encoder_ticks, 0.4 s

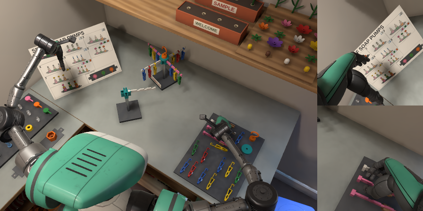R joints 108 62 -113 99 59 -41 74, 620 -267 33, 7 25 -97, 97 -25 1, 20, tips 15 29 125, 24 64 125, 6 64 125, -10 40 66, -21 39 60. L joints 108 69 -68 83 60 -93 46, 575 498 295, 1 -1 -100, -77 -64 0, 96, tips 15 12 123, 21 -106 124, 4 -106 125, -13 -107 122, -28 -104 102. Torso joints 179. Base. Camera -103 -246 1181, 54 20 -82, 35 -94 0
3276,2752,766,3174,2718,1579,2890,20,15,29,125,24,64,125,6,64,125,-10,40,66,-21,39,60,3282,2838,1275,2995,2731,986,2571,96,15,12,123,21,-106,124,4,-106,125,-13,-107,122,-28,-104,102,179,0,0,2048

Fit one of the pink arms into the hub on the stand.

3270,2750,766,3171,2712,1583,2894,16,15,33,124,24,62,125,6,61,125,-10,41,66,-21,39,60,3282,2838,1275,2995,2731,987,2571,96,15,12,123,21,-106,124,4,-106,125,-13,-107,122,-28,-104,102,179,0,0,2048
